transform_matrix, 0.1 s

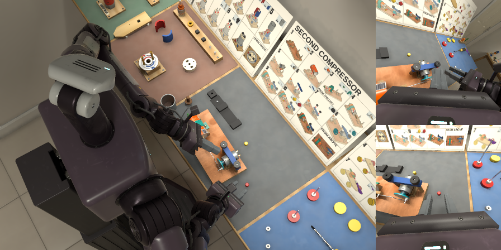R 350 -171 75, 72 19 -67, 27 -96 0, 30. L 340 -39 151, 54 -64 -54, -39 -76 52, 0. Base. Camera 99 -461 1516, 14 37 -92, 87 -49 -7
right matrix: 0.644 0.265 0.718 0.350 0.180 -0.964 0.195 -0.171 0.744 0.004 -0.669 0.075; gripper: 0.030
left matrix: 0.745 -0.386 0.544 0.340 0.072 -0.764 -0.641 -0.039 0.663 0.517 -0.541 0.151; gripper: 0.000
base: 0.000 0.000 0.000

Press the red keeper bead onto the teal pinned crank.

right matrix: 0.644 0.265 0.718 0.350 0.180 -0.964 0.195 -0.172 0.744 0.003 -0.669 0.076
left matrix: 0.657 -0.633 0.410 0.352 -0.223 -0.682 -0.696 -0.045 0.720 0.366 -0.589 0.149
